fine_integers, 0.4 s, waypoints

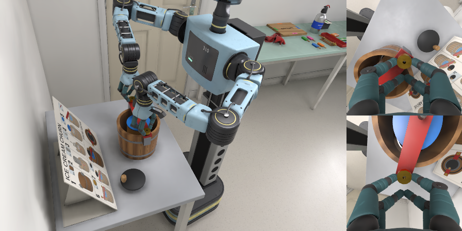R 383 -123 209, 0 0 -100, 99 12 0, 24, tips 18 -20 131, 19 20 131, -19 6 127, -19 -7 127. L 425 89 209, 0 0 -100, 89 46 0, 24, tips 19 20 131, 19 -20 131, -19 -6 126, -19 7 126. Base. Camera 797 737 952, -47 -59 -66, -84 53 12
38318,-12279,20887,20845,23491,39,2373,1813,-1970,13053,1857,2022,13105,-1857,603,12653,-1857,-725,12667,42534,8860,20889,-16324,-26821,-29,2415,1859,2015,13095,1857,-2020,13089,-1857,-638,12630,-1857,716,12650,0,0,0

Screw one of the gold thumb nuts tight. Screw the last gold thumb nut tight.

36391,-11489,20849,30118,9035,-35,930,1844,-987,12738,1857,429,12545,-1857,252,12485,-1857,-415,12512,40480,9018,20925,-27966,-14280,-51,924,1858,910,12705,1857,-395,12526,-1857,-398,12531,-1857,490,12540,13,2,-1
